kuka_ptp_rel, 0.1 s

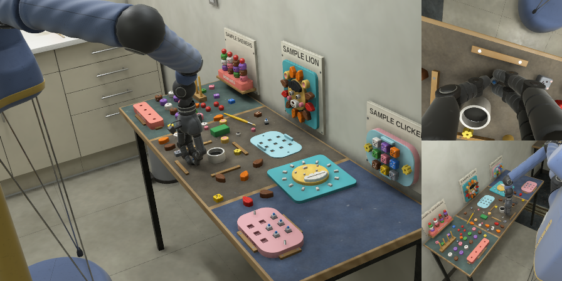R joints 80 86 -114 120 -60 -17 38, 438 -570 826, 0 0 -100, 13 99 0, 2, tips 0 -14 177, 15 11 179, -15 10 178. Torso joints 822. Base. Camera -620 -1880 1735, 59 67 -45, 71 -70 -11

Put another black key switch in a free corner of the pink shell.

PTP_REL {A1 0.20, A2 0.23, A3 0.31, A4 0.27, A5 -0.53, A6 0.13, A7 0.15}
GRIP(0.0)
